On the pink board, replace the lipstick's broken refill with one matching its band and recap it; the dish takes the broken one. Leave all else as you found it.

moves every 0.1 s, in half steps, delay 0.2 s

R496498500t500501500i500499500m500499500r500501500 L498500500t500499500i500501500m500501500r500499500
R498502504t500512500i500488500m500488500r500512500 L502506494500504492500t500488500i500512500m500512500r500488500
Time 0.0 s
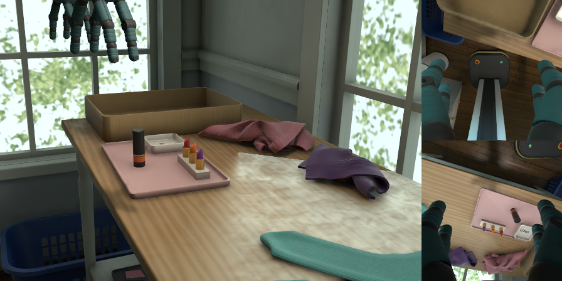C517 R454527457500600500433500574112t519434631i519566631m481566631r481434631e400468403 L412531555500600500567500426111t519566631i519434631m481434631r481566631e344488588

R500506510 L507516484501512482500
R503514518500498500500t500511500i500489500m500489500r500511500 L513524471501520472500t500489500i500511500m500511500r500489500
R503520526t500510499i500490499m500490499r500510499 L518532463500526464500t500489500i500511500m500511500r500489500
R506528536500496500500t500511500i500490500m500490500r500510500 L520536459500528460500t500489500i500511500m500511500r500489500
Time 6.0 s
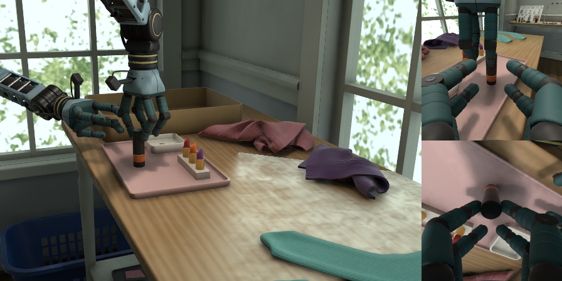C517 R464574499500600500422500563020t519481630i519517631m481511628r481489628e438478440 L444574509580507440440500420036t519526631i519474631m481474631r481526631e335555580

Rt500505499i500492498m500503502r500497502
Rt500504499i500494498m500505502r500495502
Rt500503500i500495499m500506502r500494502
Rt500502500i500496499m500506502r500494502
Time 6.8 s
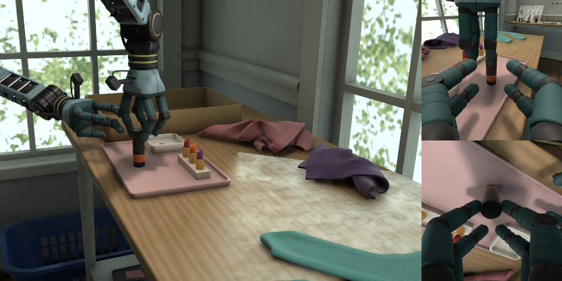C517 R464574499500600500422500563021t519481631i519518631m481512629r481488629e437478440 L444574509580507440440500420036t519526631i519474631m481474631r481526631e335555580

R504466496526500533500t500529485i500457470m500471479r500529479
R506474496530500539500t500528485
R506478494532500541500
R506480496532500541500i500457469
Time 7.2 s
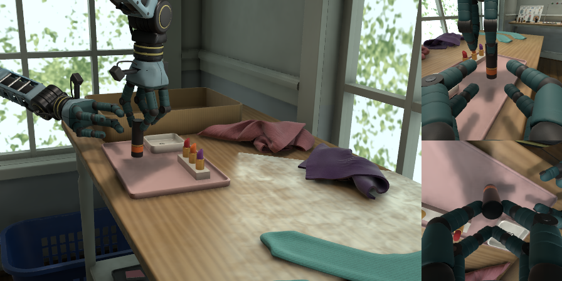C517 R465568499489599508423487563017t519484630i519517631m481505626r481495626e437481434 L444574509580507440440500420036t519526631i519474631m481474631r481526631e335555580

R504480496532500541500
R504482496530500541500
R504482494532500541500
R504482494532500541500
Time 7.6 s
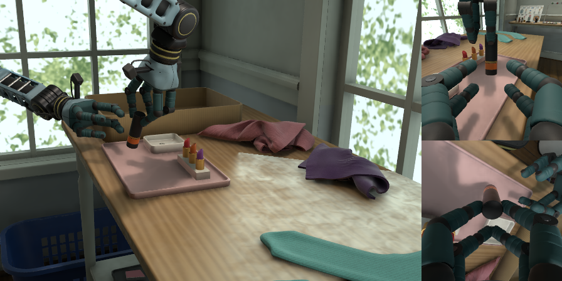C517 R465565499467591525429459558017t519484630i519517631m481505627r481495627e439489428 L444574509580507440440500420036t519526631i519474631m481474631r481526631e335555580

R504482496530500539500
R504484496528500535500
R502486498521500527500e511516520
R500490498515500515500e509508516
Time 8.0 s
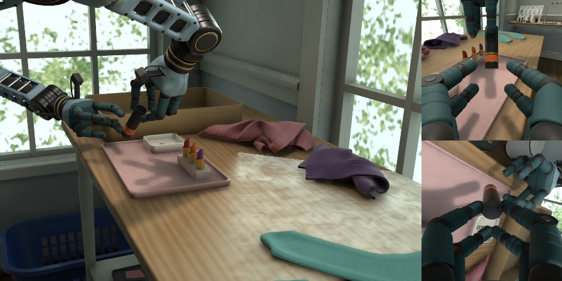C517 R466562498448576539442435549017t519484630i519517631m481505627r481495627e441495428 L444574509580507440440500420036t519526631i519474631m481474631r481526631e335555580

hold
hold
R496498500
hold
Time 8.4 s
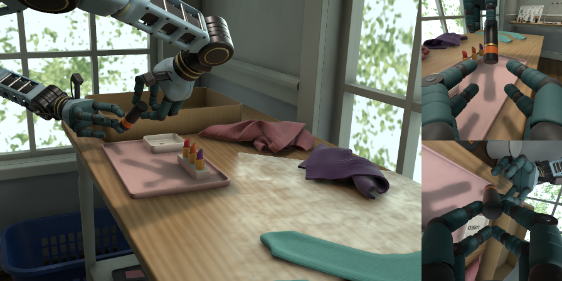C517 R467560498440565546450424542017t519484630i519517631m481505627r481495627e442497430 L444574509580507440440500420036t519526631i519474631m481474631r481526631e335555580

hold
hold
L510502492
L521504481
L533504472
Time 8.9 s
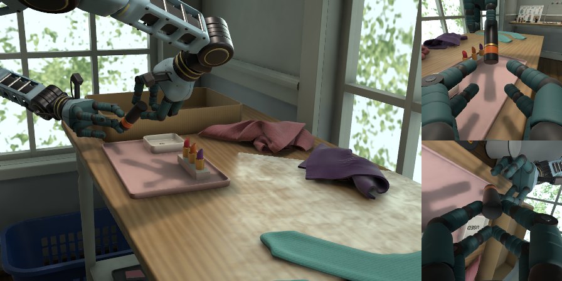C517 R467560498439565546450424542017t519484630i519517631m481505627r481495627e442497430 L444574509580507440440500420036t519526631i519474631m481474631r481526631e335555580

L539504468
L537504468
L531502473e539486468
L519500481
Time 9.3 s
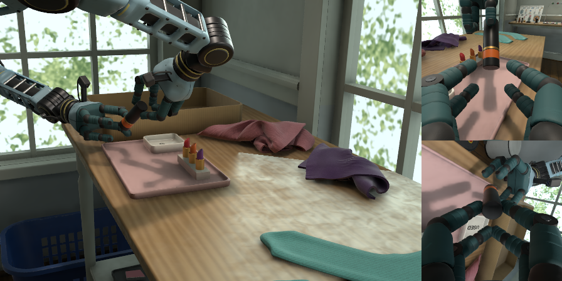C517 R467560498439565546450424542017t519484630i519517631m481505627r481495627e442497430 L450574505580507440440500420036t519526631i519474631m481474631r481526631e339555576

hold
hold
Lt500495500i500506500m500505500r500495500
hold
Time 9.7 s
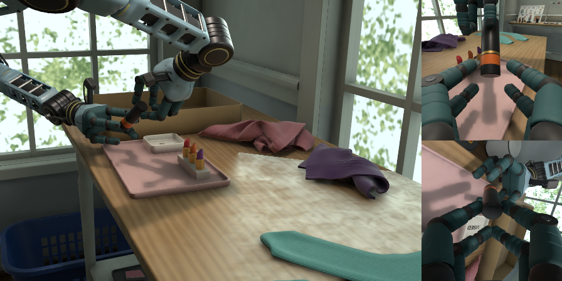C517 R467560498439565546450424542017t519484630i519517631m481505627r481495627e442497430 L453575502580507440440500420036t519526631i519474631m481474631r481526631e344553572

Lt500495500i500506500m500505500r500495500
Lt500495500i500506500m500505500r500495500
Lt500495500i500506500m500505500r500495500
Lt500495500i500506500m500505500r500495500
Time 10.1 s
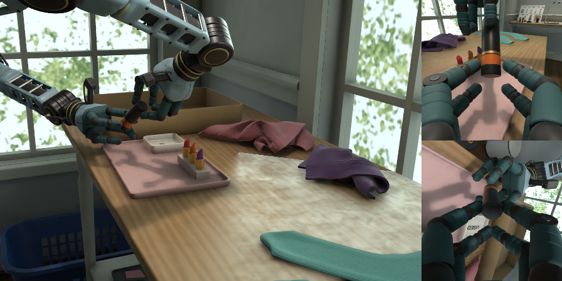C517 R467560498439565546450424542017t519484630i519517631m481505627r481495627e442497430 L453575502580507440440500420025t519521631i519479631m481479631r481521631e344553572

Lt500500499i500501499m500505500r500495500
Rt500527486i500456468m500472478r500528478 Lt500501499m500505500r500495500
Lm500505500r500495500
Lm500505500r500495500
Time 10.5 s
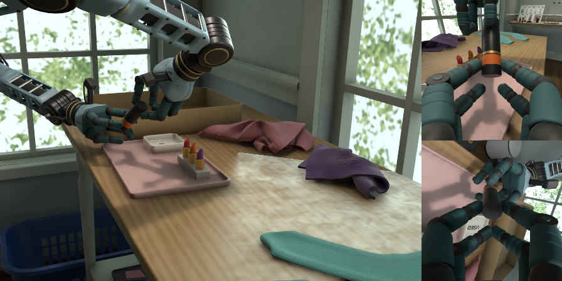C517 R467560498439565546450424542017t519484630i519517631m481505627r481495627e442497430 L453575502580507440440500420022t519519631i519480632m481484631r481516631e344553572

Lm500505500r500495500
Lm500505500r500495500
Lm500505500r500495500
Lm500505500r500495500
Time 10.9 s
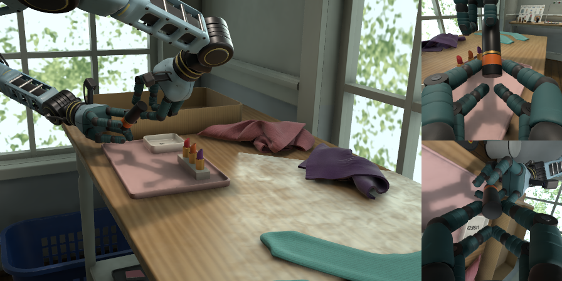C517 R467560498439565546450424542017t519484630i519517631m481505627r481495627e442497430 L453575502580507440440500420023t519520631i519481631m481490631r481510631e344553572

Lt500495499i500509498m500508497r500493497
Lt500483493i500526488m500523485r500477485
Lt500473487i500539476m500535472r500465472
Lt500471484i500541471m500537467r500463467
Li500542471m500537468r500463468
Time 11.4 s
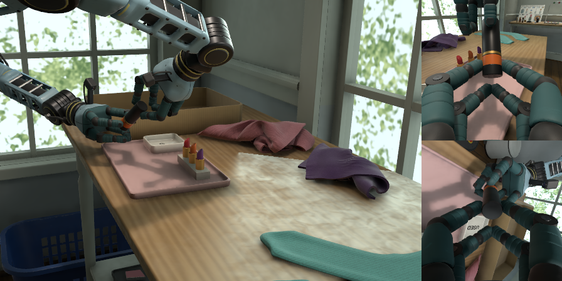C517 R467561498439565546450424542017t519484630i519517631m481505627r481495627e442497430 L453575502580507440440500420018t519518630i519483631m481495630r481505630e344553572

hold
Lt500475488i500539474m500535472r500465472
Lt500481492i500533482m500528480r500472480
Lt500487495i500525488m500521487r500479487
Lt500489497i500521491m500518490r500482490
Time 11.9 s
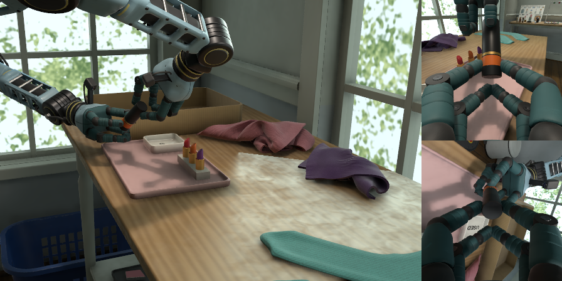C517 R466561498440565546450424542017t519484630i519517631m481505627r481495627e442497430 L453575502580507440440500420017t519516629i519483631m481495630r481505630e344553572

Lt500488496
R500496498
R502492496500500502500
R506488494
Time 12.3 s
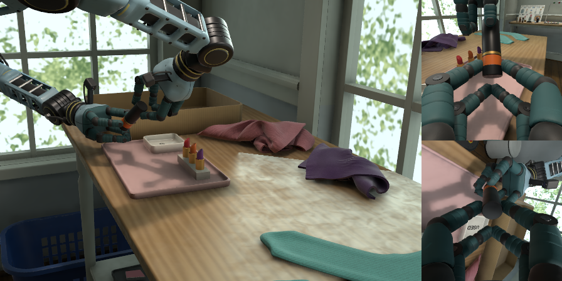C517 R467561498440565546450424542017t519484630i519517631m481505627r481495627e442497430 L453575502580507440440500420018t519518630i519483631m481495630r481505630e344553572

R508486492 Lt500484494i500526488m500523486r500477486
R508484492 L496502502t499481492i500530484m500527482r500473482
R510484492 Lt499478490i500534481m500530479r500470479
R508484492 Lt499477489i500536478m500532476r500468476
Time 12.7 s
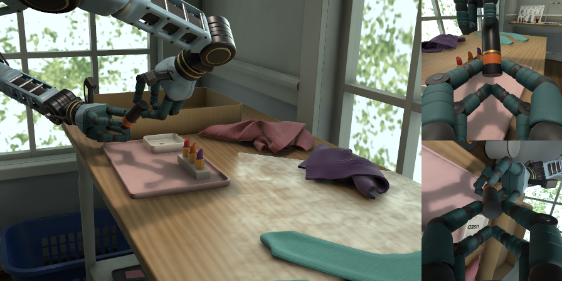C517 R467560497439565546451424542018t519483630i519517631m481505627r481495627e442497430 L453574502580507440440500420018t519518630i519483631m481495630r481505630e345553572

R508484492 Lt500479490i500533481m500529479r500471479
R512480489 Lt500486495i500525488m500522487r500479487
R517476485 Lt501488496i500521491m500518490r500482490
R521472483
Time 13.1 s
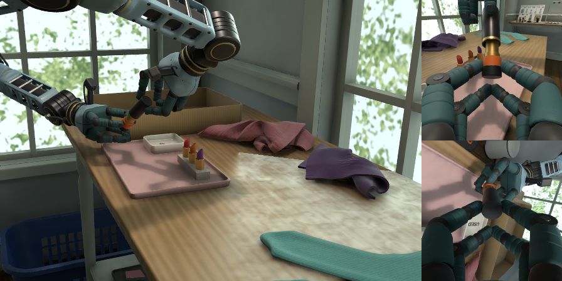C517 R469557496439565546451424542017t519483630i519517631m481505627r481495627e442496431 L453575502580507440440500420017t518517630i519483631m481495630r481505630e344553572

R519472483 Li500521490m500519489
R515476487
hold
hold
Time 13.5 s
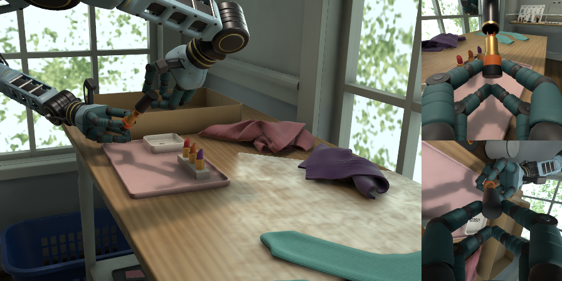C517 R473553493439565546451424542017t519483630i519517631m481505627r481495627e442496432 L453575502580507440440500420018t519518630i519483631m481495630r481505630e344553572

hold
Rt500527487i500456467
hold
R496500498498500498500
R498508492493500488500
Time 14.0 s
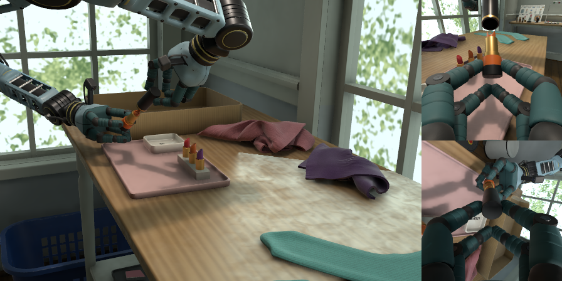C517 R474552493439565546451424542017t519483630i519517631m481505627r481495627e442495432 L453575502580507440440500420018t519518630i519483631m481495630r481505630e344553572

R497516486487500479500
R499524478481500471500
R499528474476500465500
R499532472474500461500
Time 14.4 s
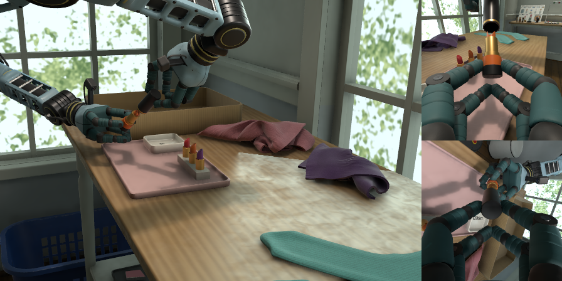C517 R474553492442569544447427544018t519483630i519517631m481505627r481495627e442495431 L453575502580507440440500420018t519518630i519483631m481495630r481505630e344553572

R499534472472500461500
R497534474472500461500
R497534476472500461500e483492473
R497536480474500459500e485492477
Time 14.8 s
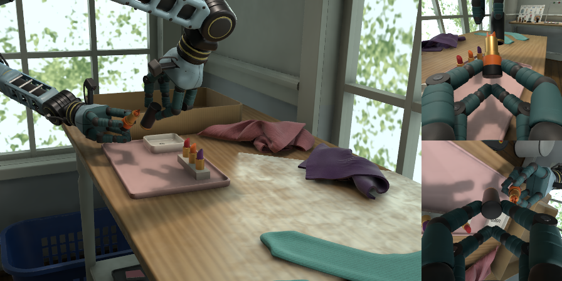C517 R475559487457584534435446553018t519483630i519517631m481505627r481495627e439492425 L453575502580507440440500420018t519518630i519483631m481495630r481505630e344553572

R497538482474500459500
R497540484474500459500
R497542486474500461500
R495548488478500467500
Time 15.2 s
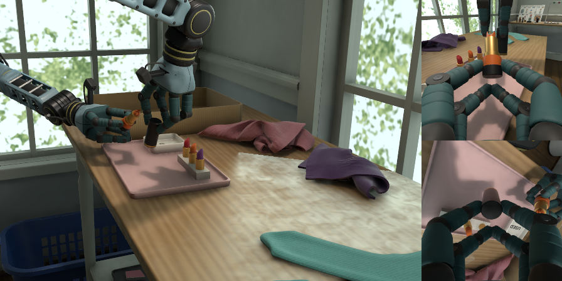C517 R476566483477595521425469559017t519483630i519517631m481505627r481495627e436490421 L453575502580507440440500420018t519518630i519483631m481495630r481505630e344553572

R496554490483498475500
R496552494489500484500
R498542496t500522491i500465478m500477485r500523485
R496526498t500508498i500486495m500492496r500508496 Lt499487495i501521490
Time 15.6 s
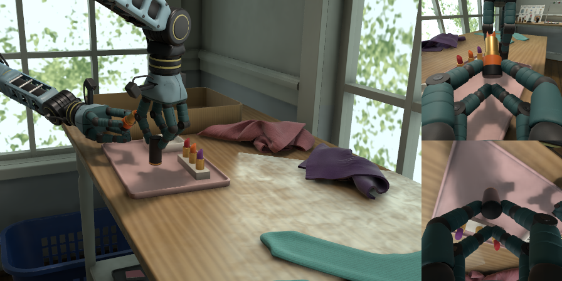C517 R476574481496600508421492561017t519483630i519517631m481505627r481495627e435487422 L453575502580507440440500420018t519518630i519483631m481495630r481505630e344553572

R498512498500500498500t500499500i500501500m500501500r500499500 Li501521490
Rt500497500i500503500m500503500r500497500 Li501521490
Rt500496500i500505500m500505500r500495500 Li501521490
Rt500493500i500506500m500512502r500488502 Li501521490
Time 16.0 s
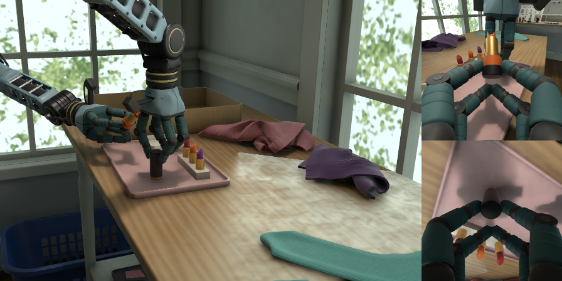C517 R476579481499600506421496562020t519482631i519518631m481506627r481494627e436487424 L453575502580507440440500420018t518518630i519483631m481495630r481505630e344553572

Rm500514503r500486503 Li501521490
Rt500498500i500503500m500512503r500488503
Rm500508502r500492502
Rm500505501r500495501
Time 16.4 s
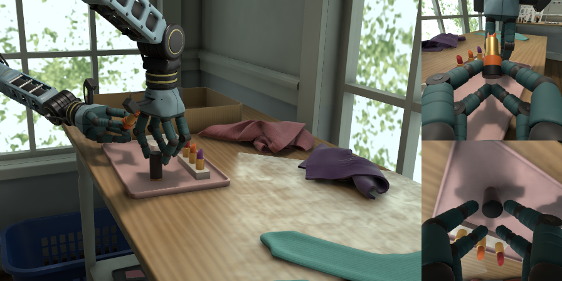C517 R476580480499600506421496562032t519475631i519523631m481516629r481484629e436487424 L453575502580507440440500420018t518518630i519483631m481495630r481505630e344553572

Rm500503501r500497501
hold
hold
R496478500
R496458502502500502500
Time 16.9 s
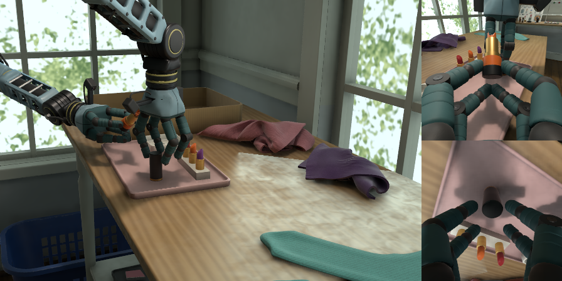C517 R476580481499600506421496562033t519475631i519525631m481524631r481476631e436487424 L453575502580507440440500420018t518518630i519483631m481495630r481505630e344553572

R494444508508500510500
R493442514515500521500
R491450520521502531500
R491458524526502537500
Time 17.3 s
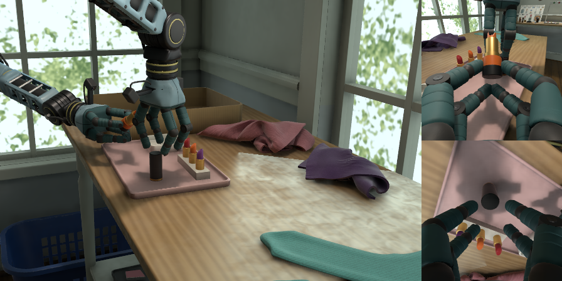C517 R476574481497600508421492561033t519475631i519525631m481524631r481476631e435486422 L453575502580507440440500420018t518518630i519483631m481495630r481505630e344553572

R491462528530502541500
R491464528532502541500
R489464529532502541500
R489466529530502541500
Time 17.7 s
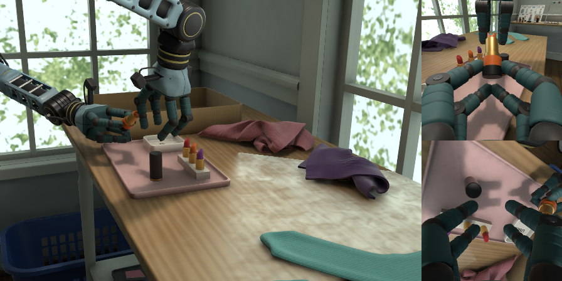C517 R474567485477595522426469560033t519475631i519525631m481524631r481476631e436489421 L453575502580507440440500420018t518518630i519483631m481495630r481505630e344553572

R489466529530502541500
R487468529530502539500
R484474533530504539500
R478484535528504535500
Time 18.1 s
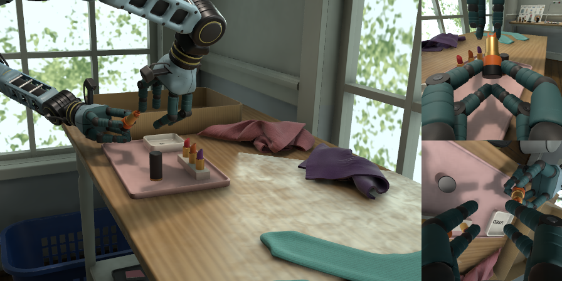C517 R472561490457582537437443553033t519475631i519525631m481524631r481476631e438493424 L453575502580507440440500420018t518518630i519483631m481495630r481505630e344553572

R466504536521502525500
R458524536
R457534530
R463530524
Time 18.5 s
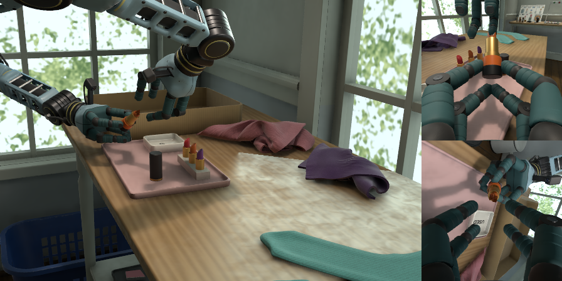C517 R469559496444568548449426545033t519475631i519525631m481524631r481476631e441496427 L453575502580507440440500420018t518518630i519483631m481495630r481505630e344553572

R475520513
hold
hold
Rt500504500i500495500m500495500r500505500
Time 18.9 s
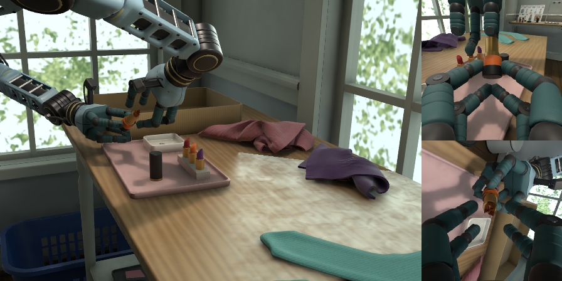C517 R463564500443566549451425544033t519475631i519525631m481524631r481476631e441497427 L453575502580507440440500420018t518518630i519483631m481495630r481505630e344553572

hold
Rt500504500i500495500m500495500r500505500
Rt500504500i500495500m500495500r500505500
Rt500504500i500495500m500495500r500505500
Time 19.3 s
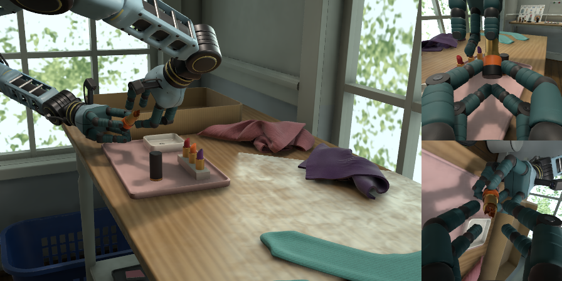C517 R463564500443566549451425544026t519479631i519521631m481521631r481479631e441497427 L453575502580507440440500420018t518518630i519483631m481495630r481505630e344553572

Rt500504500i500495500m500495500r500505500
Rt500504500i500495500m500495500r500505500
Rt500504500i500495500m500495500r500505500
Rt500499500i500499500m500495500r500505500
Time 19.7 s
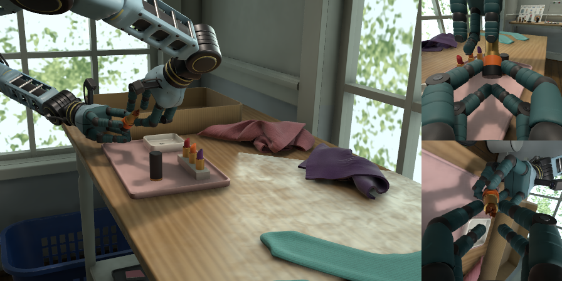C517 R463564500443566549451425544017t519483631i519516631m481515631r481485631e441497427 L453575502580507440440500420018t518518630i519483631m481495630r481505630e344553572

Rm500495500r500505500
Ri500500499m500495500r500505500
Rm500495500r500505500
Rm500495500r500505500
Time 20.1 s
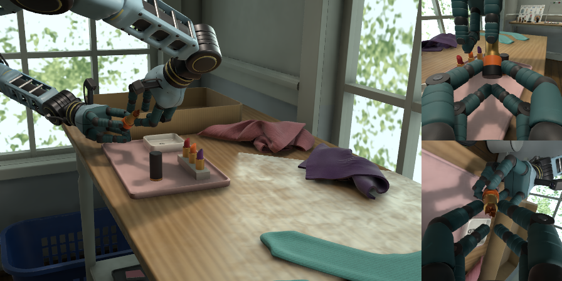C517 R463564500443566549451425544016t519482631i519515631m481510631r481490631e441497427 L453575502580507440440500420018t518518630i519483631m481495630r481505630e344553572

Rt500511496i500483493m500485492r500515492
Rt500522489i500467481m500470479r500530479
Rt500530483i500458469m500461466r500539466
Rt500528484i500460470
Rm500463468r500537468 Li499521490
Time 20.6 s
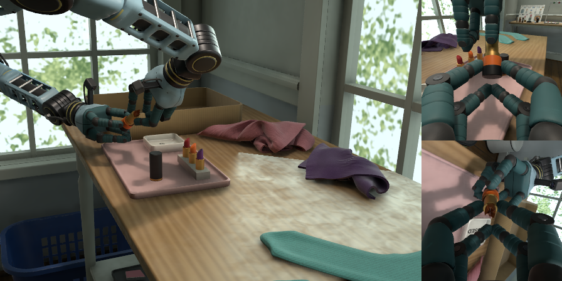C517 R463564500443566549451425544012t519485630i519512630m481505630r481495630e441497427 L453575502580507440440500420018t518518630i519483631m481495630r481505630e344553572

Ri500460470 Li499521490
Li499521490
Li499521490
Lt501487495i499522490
Li498522490
R498496498 Li498521490
R502494496 Li498521490
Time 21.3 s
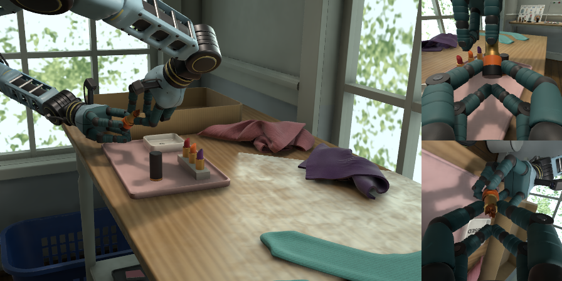C517 R463564500443566549451425544010t519486629i519512630m481505630r481495630e441497427 L453575502580507440440500420018t518518630i519483631m481495630r481505630e344553572

R504490494 Li498521490
R508486492 Lt500484494i499526487m500523486r500477486
R512484491500500500500 Lt500481492i499530484m500527482r500473482
R514482489 Lt500482493i499529485m500526484r500475484
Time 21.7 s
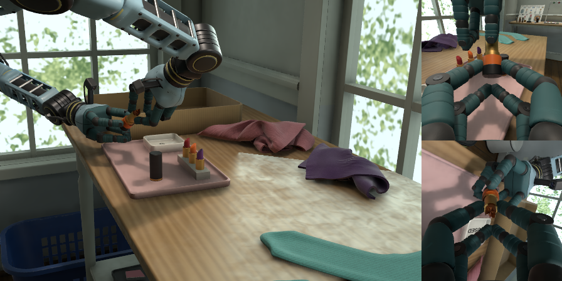C517 R464564500443566549451425544010t519486629i519512630m481505630r481495630e441497427 L453575502580507440440500420018t519518630i519483631m481495630r481505630e344553572

R512482489 Lt500488495i499521490m500519489r500482489
R512482489 Li499521490
R510484490 Li499521490
Li499521490
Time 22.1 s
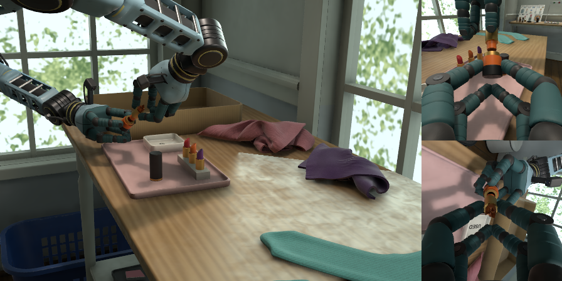C517 R466561498443566549451425544010t519486629i519512630m481505630r481495630e441497427 L453575502580507440440500420018t519518630i519483631m481495630r481505630e344553572

hold
hold
hold
R505502516494500490500
R511508531485500481500
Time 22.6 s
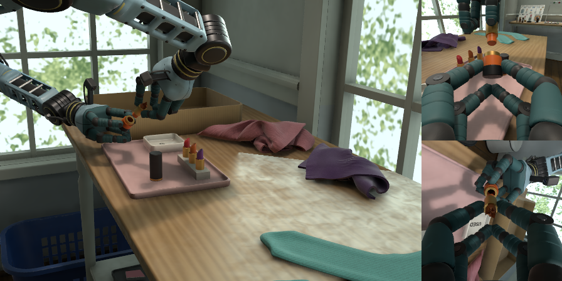C517 R467560497443566549451425544010t519486629i519512630m481505630r481495630e441496427 L453575502580507440440500420018t519518630i519484631m481495630r481505630e344553572

R518514549479500469500e510474544
R521518557474500463500
R519520561472500459500
R517522563472500459500
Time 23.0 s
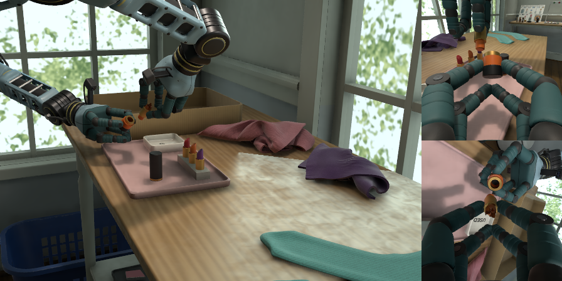C517 R470562502450575543443434549010t519486629i519512630m481505630r481495630e442494431 L453575502580507440440500420018t519518630i519484631m481495630r481505630e344553572

R511522566472500457500
R505522568472500457500
R497520568472500457500
R491520568474500457500e488462587
